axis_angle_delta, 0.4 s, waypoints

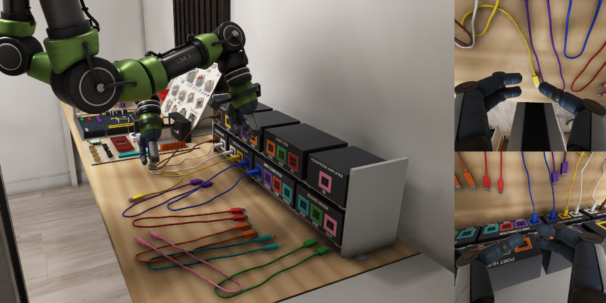R 512 -119 971, 20 24 -95, -5 97 23, 19, tips 0 -18 129, 12 18 131, -12 18 131. L 299 30 865, -7 2 -100, -7 -100 -2, 24, tips 0 21 130, 12 -20 131, -12 -20 131. Base. Camera 55 -998 1305, 39 85 -36, 91 -42 0

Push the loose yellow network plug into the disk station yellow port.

right position: 0.0 0.0 0.0; gripper: 1.9; thumb: 0.0 0.0 0.0; index: 0.0 0.0 0.0; middle: 0.0 0.1 0.0
left position: -3.8 -0.9 -0.9; rotation: -0.04 -0.01 1.00 19.5; gripper: 2.4; thumb: 0.0 0.0 0.0; index: 0.0 0.0 0.0; middle: 0.0 0.0 0.0
base: 0.0 0.0 0.0
